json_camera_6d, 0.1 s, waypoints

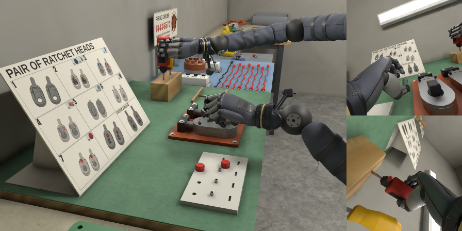R -42 -240 1270, -96 -11 28, -30 35 -89, 36, tips 16 20 124, 21 71 125, 4 71 125, -12 70 122, -28 87 110. L 99 4 911, -59 38 71, 71 67 23, 5, tips 18 -32 107, 18 -62 108, 7 -43 74, -10 -40 66, -21 -39 60. Base. Camera 422, 0 -93 -37
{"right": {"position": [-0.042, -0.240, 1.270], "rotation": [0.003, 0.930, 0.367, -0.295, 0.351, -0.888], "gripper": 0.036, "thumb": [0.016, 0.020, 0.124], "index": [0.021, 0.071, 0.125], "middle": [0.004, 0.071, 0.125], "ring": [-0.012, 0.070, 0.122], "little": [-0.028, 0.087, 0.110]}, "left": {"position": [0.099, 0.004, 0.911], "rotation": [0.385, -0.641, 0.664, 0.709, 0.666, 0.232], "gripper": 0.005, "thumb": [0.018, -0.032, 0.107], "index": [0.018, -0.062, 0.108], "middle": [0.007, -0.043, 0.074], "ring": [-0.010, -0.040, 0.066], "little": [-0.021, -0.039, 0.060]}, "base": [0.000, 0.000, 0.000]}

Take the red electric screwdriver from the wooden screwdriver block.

{"right": {"position": [-0.042, -0.280, 1.254], "rotation": [0.007, 0.934, 0.357, -0.294, 0.343, -0.892], "gripper": 0.021, "thumb": [0.019, 0.063, 0.107], "index": [0.020, 0.048, 0.118], "middle": [0.005, 0.059, 0.121], "ring": [-0.012, 0.063, 0.120], "little": [-0.028, 0.088, 0.110]}, "left": {"position": [0.100, 0.004, 0.910], "rotation": [0.395, -0.634, 0.665, 0.701, 0.676, 0.227], "gripper": 0.005, "thumb": [0.018, -0.033, 0.107], "index": [0.018, -0.061, 0.108], "middle": [0.007, -0.043, 0.074], "ring": [-0.010, -0.040, 0.066], "little": [-0.021, -0.039, 0.060]}, "base": [0.000, 0.000, -0.001]}
